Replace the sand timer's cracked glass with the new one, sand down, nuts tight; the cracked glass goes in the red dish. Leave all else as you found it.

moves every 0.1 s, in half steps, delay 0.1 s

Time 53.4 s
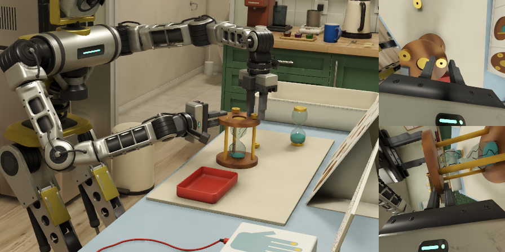C517 R530628696579500562500600500012e417648655 L551625684500600500552500415034e513574746

L500500500500618500500
L500500500500618500500
L500500500499618501500
L500500500500618500500
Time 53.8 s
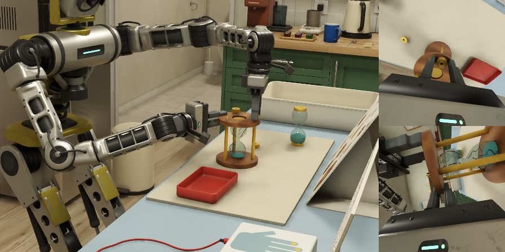C517 R530628696579500562500600500012e417648655 L551625684500600500467500406034e513575746

L500500500499618499500
L499500499500618500500
L500500500500616500500
L500500500499618501500
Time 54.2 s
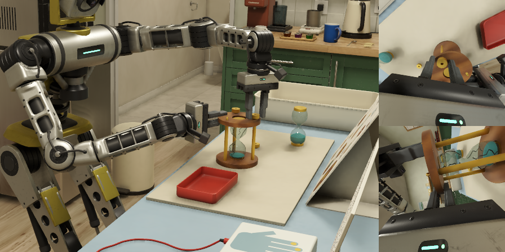C517 R530628696579500562500600500012e417648655 L551625684500600500406500467034e514576746

L500500503499618501500
L500500500500618500500
L500500500500618500500
L500500500500618500500
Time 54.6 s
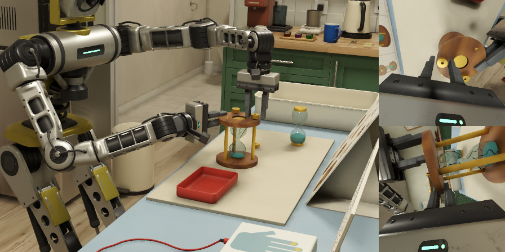C517 R530628696579500562500600500012e417648655 L551625684500600500415500553034e514576746

L500500500499618499500
L500500500499618501500
L500500500499616501500
L500500500500618500500
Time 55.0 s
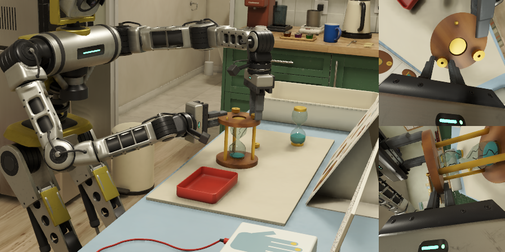C517 R530628696579500562500600500012e417648655 L551625684500600500487500599034e514577746

L500498500500618500500
L500498500500618500500
L500500500500592500466
L499502501500544500500
